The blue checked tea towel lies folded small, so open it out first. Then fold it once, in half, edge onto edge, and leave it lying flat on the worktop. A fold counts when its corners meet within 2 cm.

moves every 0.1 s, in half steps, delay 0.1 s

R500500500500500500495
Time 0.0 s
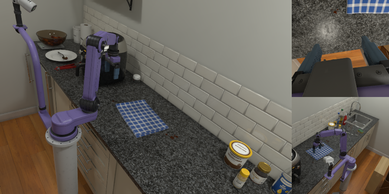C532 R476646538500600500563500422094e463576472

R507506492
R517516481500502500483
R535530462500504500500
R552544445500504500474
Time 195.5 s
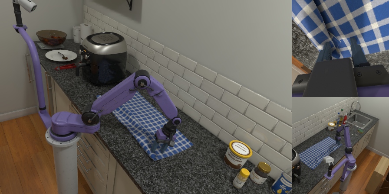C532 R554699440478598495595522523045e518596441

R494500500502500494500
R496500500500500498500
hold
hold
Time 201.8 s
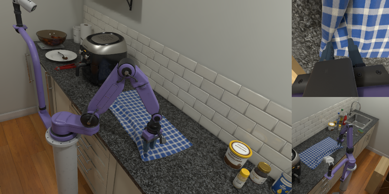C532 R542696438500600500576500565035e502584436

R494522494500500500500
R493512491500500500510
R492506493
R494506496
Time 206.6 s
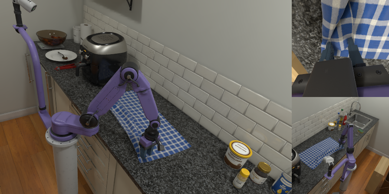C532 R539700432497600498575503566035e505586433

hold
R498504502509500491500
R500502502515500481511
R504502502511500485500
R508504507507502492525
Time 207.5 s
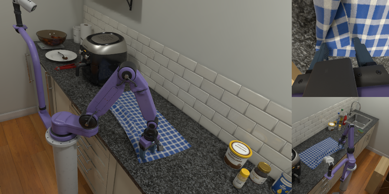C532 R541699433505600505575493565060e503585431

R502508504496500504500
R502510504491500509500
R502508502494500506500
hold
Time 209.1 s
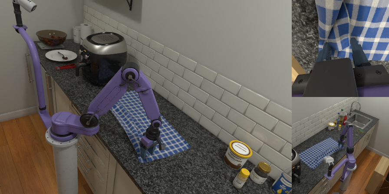C532 R540700433497600498575504566047e506586434

R496504498498500502495
R494504496
hold
hold
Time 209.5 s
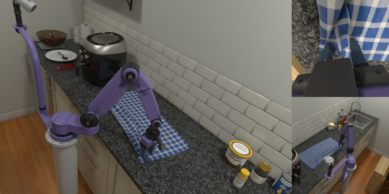C532 R540700432496600497575505566043e506586434

R496504500
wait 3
R498502500509500493500
R498498500515500483500
R498496500520502477500
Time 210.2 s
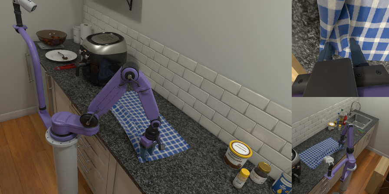C532 R540700432500600501575499566042e503585432

R496496500522500475500
R496496500520500477500
R498498498511500485500
R498500498505500492500
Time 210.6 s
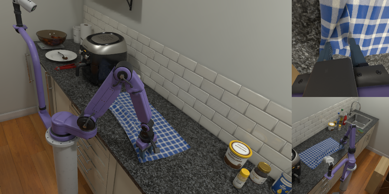C532 R539698432515598514574479564042e499583426

R500502500
hold
hold
R498502498500500500492
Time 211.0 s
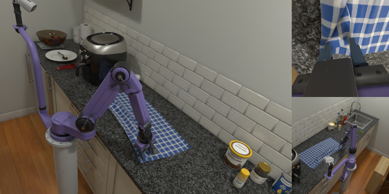C532 R539698432518597516573476564042e497583424

R496504496500500500490
R494504496500502500490
R492502495
R494500496500500500490
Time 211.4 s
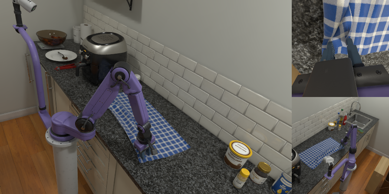C532 R538698431518597516574476563031e497583424

R494500496500500500490
R492498493500500500490
R494496494
R496496498500500500490
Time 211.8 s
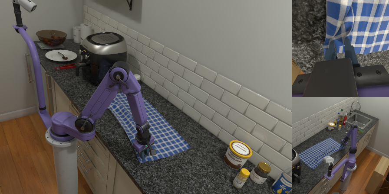C532 R537698430518597516574476563021e496582423

R498500500500500500490
R500500500500500500490
hold
R500500500500500500494
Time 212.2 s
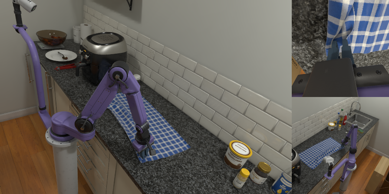C532 R537698430518597516574476563011e495582423

R500500500500500500494
hold
hold
R504496502498500502508
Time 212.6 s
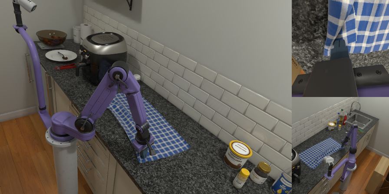C532 R536698430518597516574476563001e495582423

R508492507498502504523
R511492511493504510500
R517494515489508517513
R519498515485510521500
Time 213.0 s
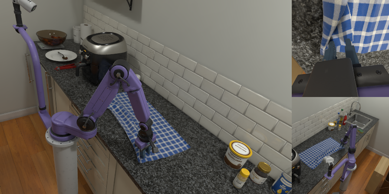C532 R538696431513599512576483563036e496582426

R519502513483512521506
R513502511485510517500
R510500507491506511500
R506500502
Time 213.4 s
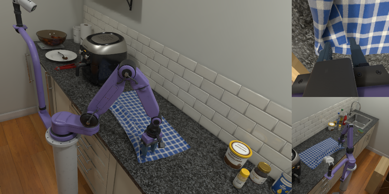C532 R542696434498600500582502557043e503585435

hold
hold
R498504500
R496510500498498498500
R494514500
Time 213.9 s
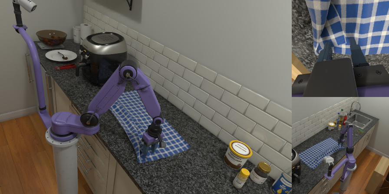C532 R542697434498600499582502557043e504585435

R496516502500498500500
R498514500500498500500
R498510500
hold
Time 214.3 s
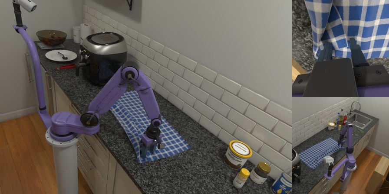C532 R541700434499600499581502558043e506586435

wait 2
R500502500
R500504500
R500506500
hold
R500504498500500500494
R496504498
R494504496500500500490
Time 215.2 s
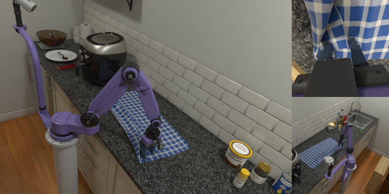C532 R541700434499600498581502559043e506586435

R492506495500500502490
R492504495500500502490
R494504496500500500492
R494506496500500500490
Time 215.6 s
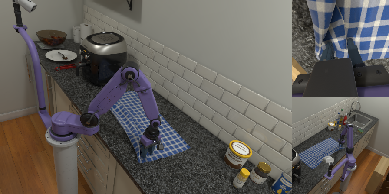C532 R540700433499600498581502559026e505586434

R494506496500500502495
R494506496
hold
hold
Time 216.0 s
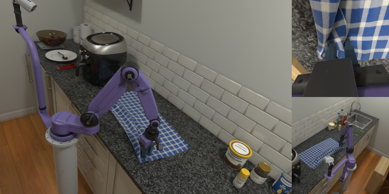C532 R540700433498600498581502559021e505586434

hold
R494504496502500496494
R492504495507502492490
R492504495507502492500
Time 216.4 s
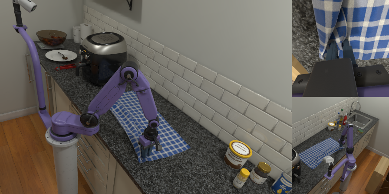C532 R539700432500600500581500559011e505585434

R492504495502500496494
R490502493502500498495
R490502493
R494502496500500500495
